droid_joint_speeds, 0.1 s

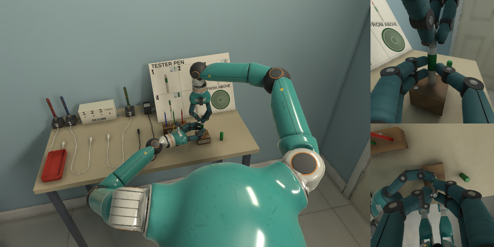R joints 133 43 -96 75 -67 84 -28, 574 -54 128, 0 -1 -100, -9 -100 1, 1, tips 0 -9 145, 12 9 146, -12 9 146. L joints 61 41 -39 98 -71 22 -146, 568 -51 72, 34 -94 -5, -94 -34 0, 8, tips 0 12 145, 12 -13 147, -12 -13 146. Torso joints 389. Base. Camera -361 136 863, 78 -10 -62, -17 -98 -6

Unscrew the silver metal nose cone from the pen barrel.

[-0.16, 0.06, 0.27, 0.08, -0.17, 0.10, -1.93, 1.00, 0.000, 0.000, 0.000, 0.000, 0.000, 0.000, 0.000, 0.000, 0.000, 0.00, 0.00, 0.00, 0.00, 0.00, 0.00, 0.00, 1.00, 0.000, 0.000, 0.000, 0.000, 0.000, 0.000, 0.000, 0.000, 0.000, 0.000, 0.000, 0.000, 0.00]
